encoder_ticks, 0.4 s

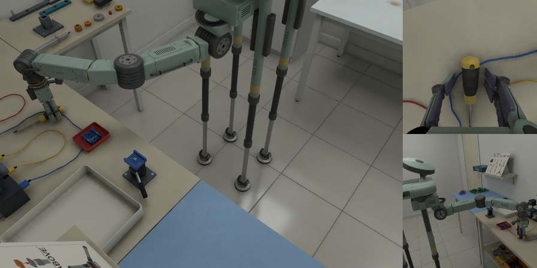R joints 6 96 94 58 83 90 130, 772 -377 21, 0 0 -100, 24 97 0, 62. Torso joints 611. Base. Camera 1116 716 1025, -48 -43 -76, -65 76 -1
2115,3141,3120,2703,2988,3071,3532,62,611,0,0,2048

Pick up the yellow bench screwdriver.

2115,3140,3120,2702,2988,3069,3533,30,611,0,0,2048
